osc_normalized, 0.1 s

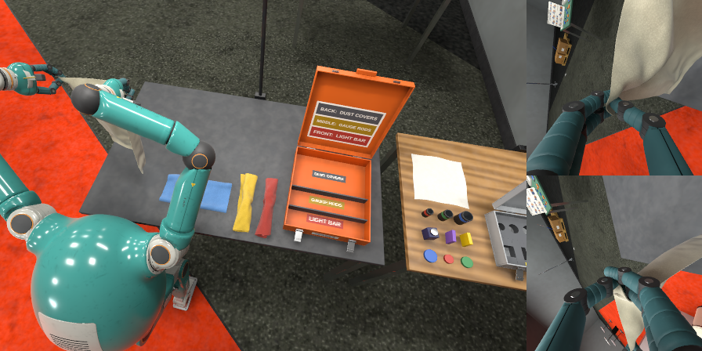R 512 -9 452, 74 16 -66, -67 18 -72, 0, tips 0 2 143, 12 -5 143, -12 6 148. L 514 226 453, 74 -14 -65, -67 -17 -73, 0, tips 0 2 145, 12 -4 147, -12 -3 146. Base. Camera -51 -524 1124, 46 4 -89, 18 -98 5

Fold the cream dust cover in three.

[0.008, -0.007, -0.022, 0.051, 0.033, 0.014, 1.00, 0.000, 0.000, 0.000, 0.000, 0.000, 0.000, 0.000, 0.000, 0.000, 0.007, -0.015, 0.022, 0.000, 0.000, 0.000, 0.99, 0.000, 0.000, 0.000, 0.000, 0.000, 0.000, 0.000, 0.000, 0.000, 0.000, 0.000, 0.000]
